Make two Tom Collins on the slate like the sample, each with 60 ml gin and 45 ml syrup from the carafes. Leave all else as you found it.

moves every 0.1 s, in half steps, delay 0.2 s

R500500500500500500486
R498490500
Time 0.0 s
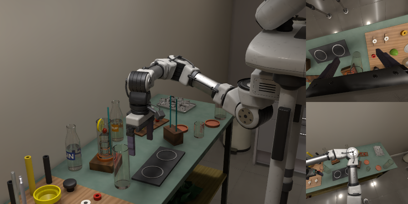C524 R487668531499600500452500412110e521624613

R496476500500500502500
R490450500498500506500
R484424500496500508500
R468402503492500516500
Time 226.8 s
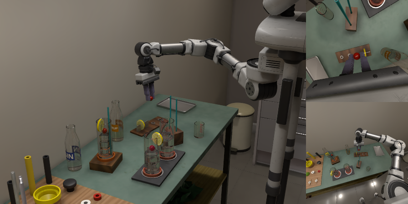C524 R497672655511599490433500425020e572625697

R524446408504500506500
R526464403506502504500
R526478397504502504500
R526490393504502504500
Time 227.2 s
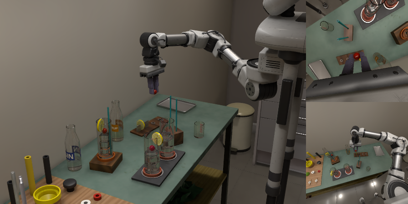C524 R501661640507599493433500426020e571618694

R528500393504502504500e459490469
R528510395504502504500e449508469
R526522399504502504500e449508467
R522534410504500504500e451510465
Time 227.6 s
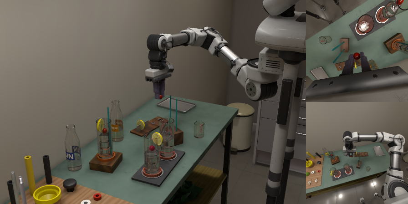C524 R506659618504600497432500427020e564612687

R520542426504500504500e449530471
R513538448502502504500e458534479
R507528468
R504514486
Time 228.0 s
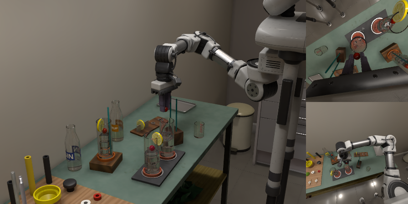C524 R511667599500600500431500427020e551617679

hold
hold
hold
R502512498
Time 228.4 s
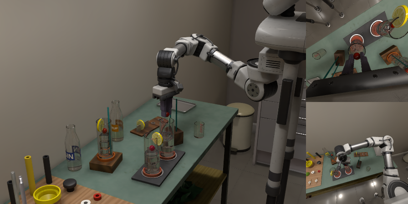C524 R511669598500600500431500428020e550618678

R504522496
R506530498
R504532500
R502534500
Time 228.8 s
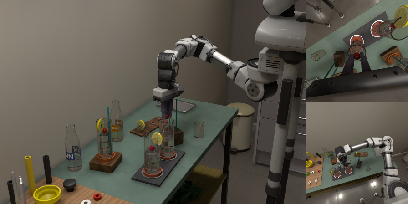C524 R512673597500600500431500428020e550619679

R500532498
R500530500
R500524500500500500505
R500516500
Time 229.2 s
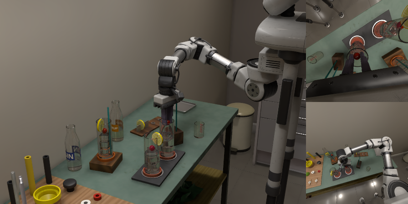C524 R512679597500600500431500428020e549622679

R500506500
hold
hold
hold
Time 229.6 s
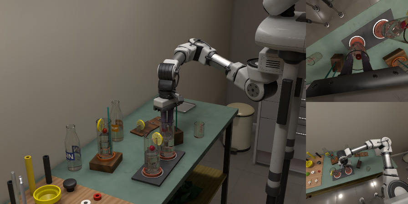C524 R512682597500600500431500428025e549623679

hold
hold
R500498500
R500486500
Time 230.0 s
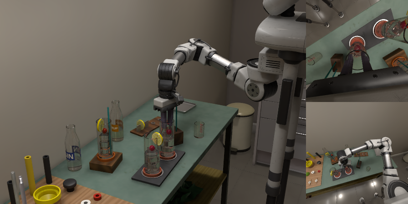C524 R512681597500600500431500428025e549623679

R500470500
R498448502
R496436510500506500540
R487448528500516500540
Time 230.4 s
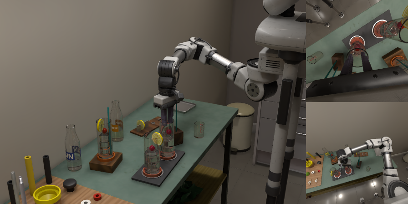C524 R512676597500600500431500428025e550621679

R479470546500528500540
R473490557500536500540
R473498561500538500536
R471500563500538500500
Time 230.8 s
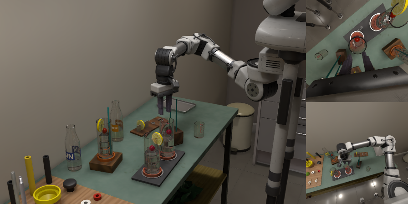C524 R508668605500600500420499441045e555617682

R471500563500538500500
R471500563502540500500
R471500563502540498500
R471500563500538500500
